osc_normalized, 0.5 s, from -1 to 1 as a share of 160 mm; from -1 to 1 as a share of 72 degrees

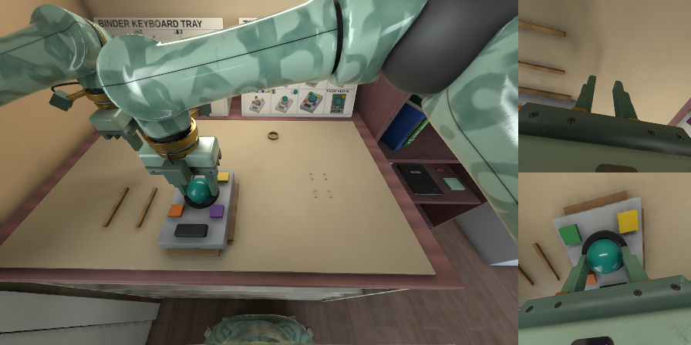R 410 123 65, -1 0 -100, -2 -100 0, 51. L 523 268 72, 0 -1 -100, 100 -2 0, 28. Base. Head 0 51. Camera 213 0 363, 63 0 -78, 0 -100 0

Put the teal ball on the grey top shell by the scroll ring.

[0.003, -0.002, 0.000, 0.000, 0.000, 0.000, -0.20, 0.000, 0.000, 0.000, 0.000, 0.000, 0.000, 0.49, 0.000, 0.000, 0.000, 0.000, 0.000]
